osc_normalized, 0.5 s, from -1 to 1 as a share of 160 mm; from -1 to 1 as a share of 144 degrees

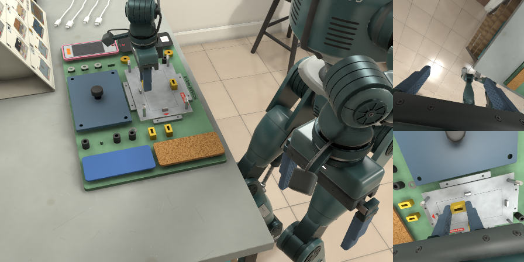R 388 -295 74, 0 1 -100, -32 -95 0, 29. L 488 343 319, 0 0 -100, 0 -100 0, 110. Base. Camera 864 553 842, -44 -57 -70, -81 58 3

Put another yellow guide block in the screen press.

[0.020, -0.129, -0.057, 0.000, 0.000, 0.000, 0.99, 0.000, 0.000, 0.000, 0.000, 0.000, 0.000, -1.00, 0.000, 0.000, 0.000]
